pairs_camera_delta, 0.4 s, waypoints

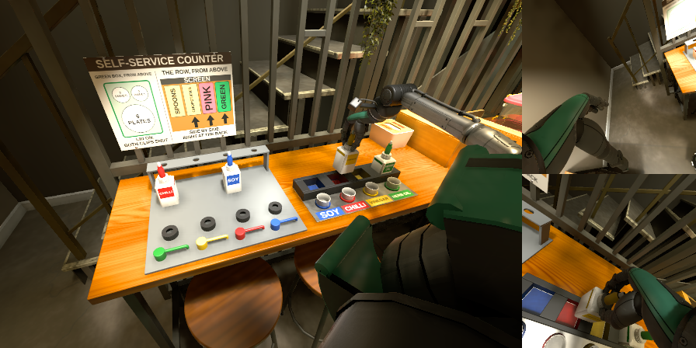R 297 -98 749, -2 80 60, -22 -59 78, 24, tips 15 27 124, 24 66 125, 6 66 125, -10 43 56, -22 42 51. L -492 62 -111, -1 81 59, 71 42 -57, 96, tips 15 12 123, 21 -106 124, 4 -106 125, -13 -107 122, -28 -104 102. Base. Head -45 36. Camera 525, 1 -81 -59

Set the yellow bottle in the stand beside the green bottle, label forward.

R: position x=+65 y=+6 z=+8 rotation rx=-0.1 ry=+0.5 rz=+0.0 grip=-15 thumb thumb_x=+2 thumb_y=+21 thumb_z=-6 index index_x=-1 index_y=-10 index_z=-3 middle middle_x=+0 middle_y=-11 middle_z=-4 ring ring_x=+0 ring_y=+0 ring_z=+0 little little_x=+0 little_y=+0 little_z=+0 | L: position x=+0 y=+0 z=+0 | base forward=+0 left=+0 turn_left=+0.0
